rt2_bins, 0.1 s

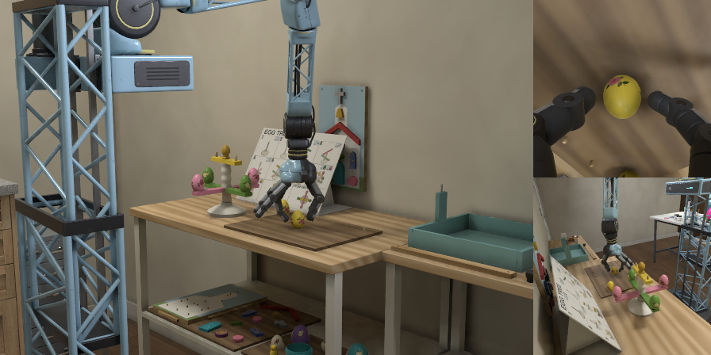R 679 128 53, 0 0 -100, -87 50 0, 54, tips 0 -40 176, 30 124 157, 0 38 178, -30 124 157. Camera -668 -1558 527, 58 80 -16, 81 -59 -1

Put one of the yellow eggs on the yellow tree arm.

0 128 128 125 128 128 128 176 128 131 128 128 128 128 128 126 128 128 128 128
